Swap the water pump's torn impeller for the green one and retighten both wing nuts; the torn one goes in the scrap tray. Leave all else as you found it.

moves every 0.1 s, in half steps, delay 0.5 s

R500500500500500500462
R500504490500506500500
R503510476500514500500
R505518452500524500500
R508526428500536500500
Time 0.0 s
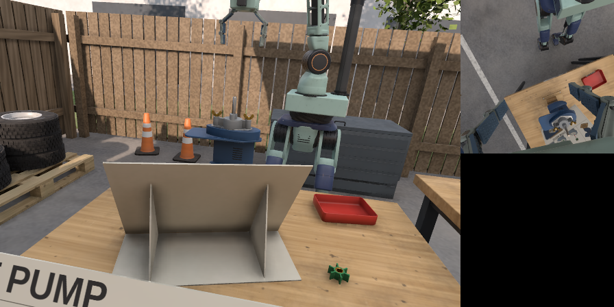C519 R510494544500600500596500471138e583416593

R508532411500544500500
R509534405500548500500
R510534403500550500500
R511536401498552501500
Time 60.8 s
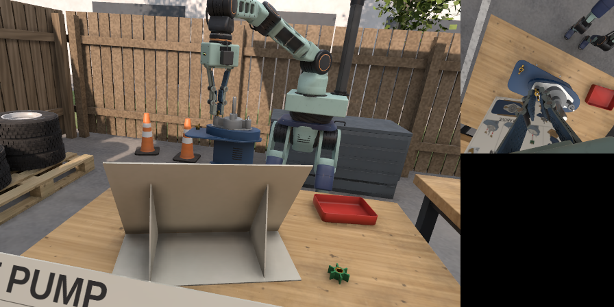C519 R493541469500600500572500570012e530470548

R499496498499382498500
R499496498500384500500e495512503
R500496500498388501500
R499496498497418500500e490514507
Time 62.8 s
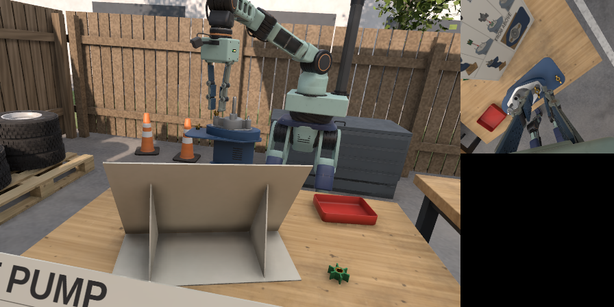C519 R493537469500600500419500559025e528474549

R500500500500620500500
R500502500500620500500
R500500500500618500500
R500500500500618500500e505496497
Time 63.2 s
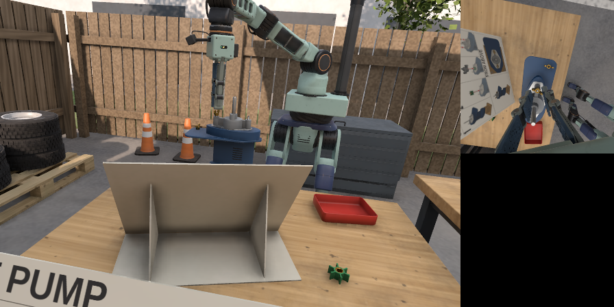C519 R493536469500600500485500599025e529472549

R500500500500620500500
R500502500500622500500
R501500502500622500500
R501498502500620500500
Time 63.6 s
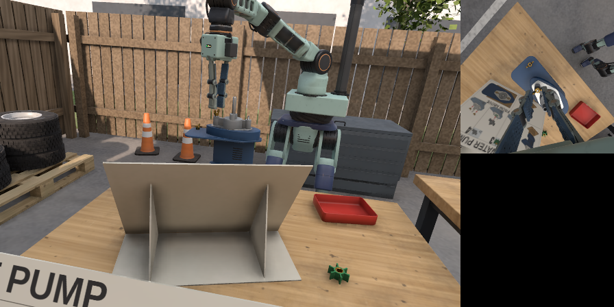C519 R492536469500600500568500574025e530470548

R500498500500618500500e505496497
R500500500500618500500
R498502501500620500500
R500500500500622500500
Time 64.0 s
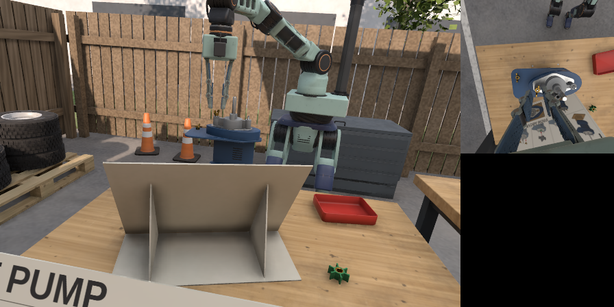C519 R492536469500600500598500481025e532467547

R502500499500620500500
R500500500500618500500e505494497
R500500500500620500500
R498500501500620500500
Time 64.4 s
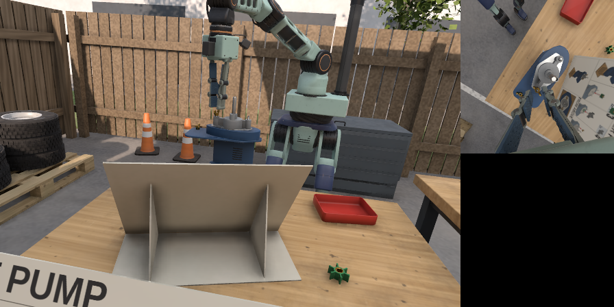C519 R492536469500600500557501418025e533466547

R500500500500618500500
R500498500500618500500
R500500500500620500500e508494497
R502500499501614502500
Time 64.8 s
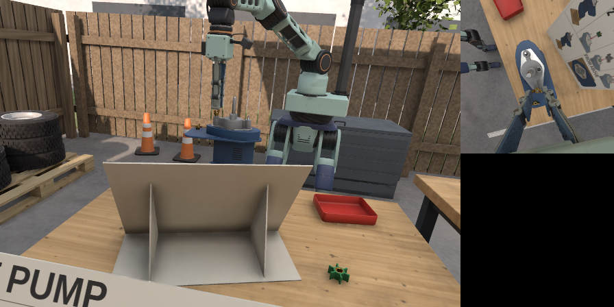C519 R492536469500600500460500408025e536464545

R500504500501604502500
R500510500500584500500
R500524500500560500500
R500530500500534500500
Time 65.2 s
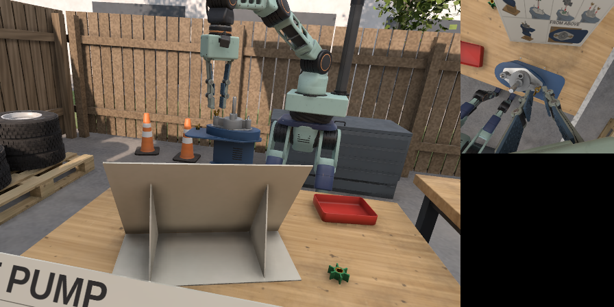C519 R492536469500600500407500463025e538463544

R500520500500516500500
hold
hold
hold
